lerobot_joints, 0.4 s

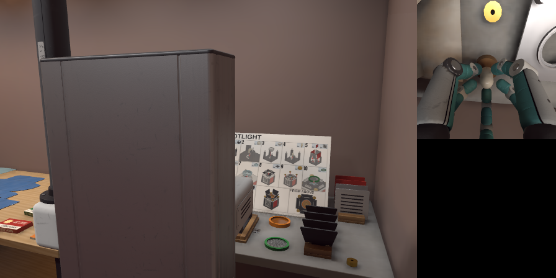R joints -17 68 51 0 61 -25, 747 213 856, 0 0 -100, 74 67 0, 34, tips 0 -25 146, 24 -7 147, 14 20 147, -15 20 146, -23 -7 147. Torso joints 703. Base. Camera -491 -257 1262, 92 35 -17, 36 -93 -1
{"j1.pos": -17.2, "j2.pos": 67.8, "j3.pos": 50.6, "j4.pos": -0.3, "j5.pos": 61.3, "j6.pos": -24.8, "grip.pos": 21, "thumb_x.pos": 0.0, "thumb_y.pos": -24.7, "thumb_z.pos": 146.4, "index_x.pos": 23.5, "index_y.pos": -7.3, "index_z.pos": 146.5, "middle_x.pos": 14.5, "middle_y.pos": 20.2, "middle_z.pos": 146.8, "ring_x.pos": -14.7, "ring_y.pos": 20.0, "ring_z.pos": 146.4, "little_x.pos": -23.2, "little_y.pos": -7.4, "little_z.pos": 146.6, "t1.pos": 703.0, "forward.pos": 0.0, "left.pos": 0.0, "turn_left.pos": 0.0}

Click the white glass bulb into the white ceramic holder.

{"j1.pos": -17.2, "j2.pos": 67.9, "j3.pos": 50.6, "j4.pos": -0.3, "j5.pos": 61.1, "j6.pos": -24.8, "grip.pos": 16, "thumb_x.pos": 0.0, "thumb_y.pos": -19.6, "thumb_z.pos": 146.4, "index_x.pos": 18.5, "index_y.pos": -6.3, "index_z.pos": 146.5, "middle_x.pos": 11.5, "middle_y.pos": 15.2, "middle_z.pos": 146.8, "ring_x.pos": -11.7, "ring_y.pos": 16.0, "ring_z.pos": 146.4, "little_x.pos": -18.2, "little_y.pos": -6.4, "little_z.pos": 146.6, "t1.pos": 703.0, "forward.pos": 0.1, "left.pos": 0.0, "turn_left.pos": 0.0}
